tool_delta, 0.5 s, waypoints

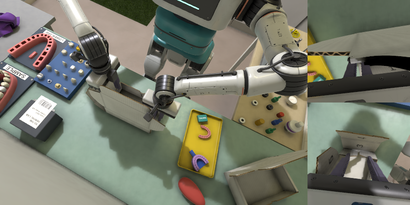R -111 649 325, 11 99 -6, 43 1 90, 60. L 79 688 239, 2 100 0, -90 2 43, 13. Camera 1541, 8 91 40, 100 -9 0

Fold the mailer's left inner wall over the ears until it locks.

R503502510499500500499 L501500508501500500499
